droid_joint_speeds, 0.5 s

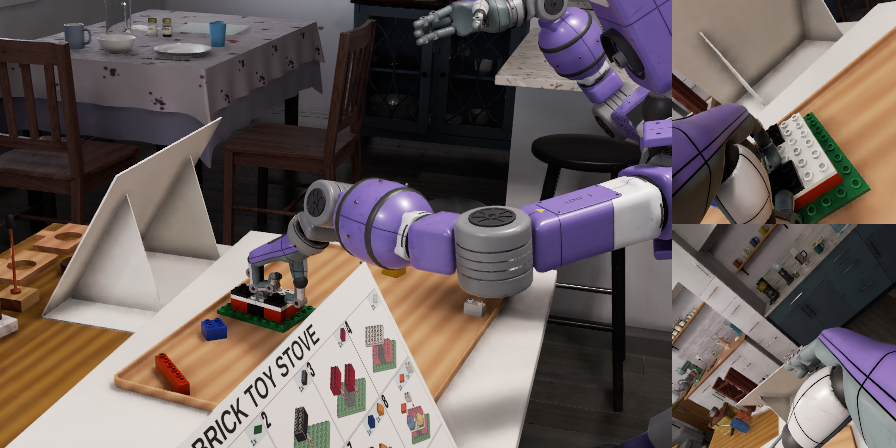R joints 77 72 3 116 -83 62 -91, 495 -248 417, 28 94 -20, 94 -31 -12, 96, tips 15 -12 123, 21 106 124, 4 106 125, -13 107 122. L joints 111 48 -83 85 66 -51 28, 659 202 37, 3 -4 -100, -96 28 -4, 16, tips 16 -26 104, 17 -70 108, 7 -45 69, -10 -40 62. Torso joints 323. Base. Camera 189 1570 680, 25 -91 -33, -96 -28 3

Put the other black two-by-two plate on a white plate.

[-0.01, 0.00, 0.01, 0.00, 0.00, 0.00, 0.00, 0.00, 0.000, 0.000, 0.000, 0.000, 0.000, 0.000, 0.000, 0.000, 0.000, 0.000, 0.000, 0.000, 0.02, 0.00, 0.01, 0.01, 0.01, -0.03, 0.00, 0.79, 0.001, -0.004, 0.000, 0.002, 0.006, 0.000, 0.000, 0.000, 0.005, 0.000, 0.000, 0.003, 0.000, 0.000, 0.000, 0.000]
